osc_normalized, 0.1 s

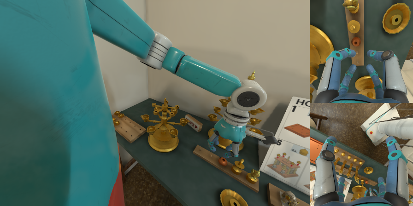R 276 -151 251, 0 0 -100, -8 100 0, 126, tips 0 -73 123, 72 0 123, 0 72 123, -72 0 123. L 458 178 98, 0 0 -100, -47 -88 0, 39, tips 0 26 123, 26 0 123, 0 -26 123, -26 0 123. Base. Head 60 28. Camera 122 79 422, 44 76 -47, 87 -50 0

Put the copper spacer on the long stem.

[0.000, 0.000, 0.000, 0.000, 0.000, 0.000, -1.00, 0.000, 0.000, 0.000, 0.000, 0.000, 0.000, 0.000, 0.000, 0.000, 0.000, 0.000, 0.000, 0.038, -0.035, -0.058, 0.003, -0.002, 0.012, 0.39, 0.000, 0.000, 0.000, 0.000, 0.000, 0.000, 0.000, 0.000, 0.000, 0.000, 0.000, 0.000, 0.000, 0.000, 0.000, 0.000, 0.000]
